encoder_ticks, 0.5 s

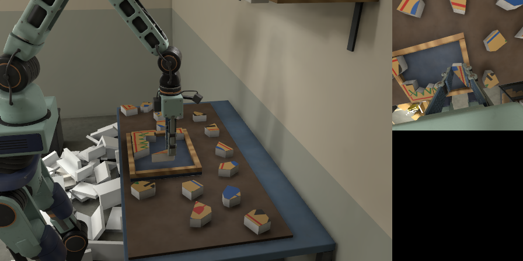R joints 11 30 -1 114 1 37 -15, 462 -91 103, -1 1 -100, 2 -100 -1, 29. Torso joints 421. Base. Camera 320 -1149 683, 18 88 -44, 98 -20 1
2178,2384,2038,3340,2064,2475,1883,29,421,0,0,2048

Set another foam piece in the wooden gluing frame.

2185,2429,2044,3344,2064,2425,1867,26,421,0,0,2048
